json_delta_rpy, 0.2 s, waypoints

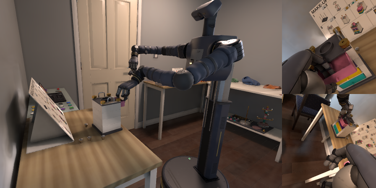R 420 -430 267, 0 1 -100, 34 94 1, 29, tips 15 25 124, 24 69 125, 6 69 125, -10 40 66, -22 40 59. L 608 33 158, 21 9 -97, -88 -41 -23, 14, tips 15 -32 124, 24 -61 125, 7 -62 125, -10 -41 62, -22 -40 56. Base. Camera 744 903 437, -27 -93 -26, -96 27 3

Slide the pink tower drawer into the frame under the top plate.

{"right": {"position": {"x": 0.0, "y": 0.2, "z": 0.1}, "grip": 0.30, "thumb": {"thumb_x": -0.2, "thumb_y": 0.0, "thumb_z": 0.0}, "index": {"index_x": 0.0, "index_y": -0.4, "index_z": 0.0}, "middle": {"middle_x": 0.0, "middle_y": 0.1, "middle_z": 0.0}, "ring": {"ring_x": 0.0, "ring_y": 0.0, "ring_z": 0.1}, "little": {"little_x": 0.3, "little_y": 0.1, "little_z": -0.4}}, "left": {"position": {"x": -0.8, "y": -0.6, "z": 6.8}, "thumb": {"thumb_x": 0.0, "thumb_y": 0.2, "thumb_z": -0.1}, "index": {"index_x": 0.0, "index_y": -0.8, "index_z": 0.0}, "middle": {"middle_x": -0.3, "middle_y": 0.1, "middle_z": 0.2}, "ring": {"ring_x": 0.0, "ring_y": 0.0, "ring_z": 2.0}, "little": {"little_x": 1.0, "little_y": 1.0, "little_z": 3.0}}, "base": {"forward": -0.1, "left": 0.0, "turn_left": 0.0}}
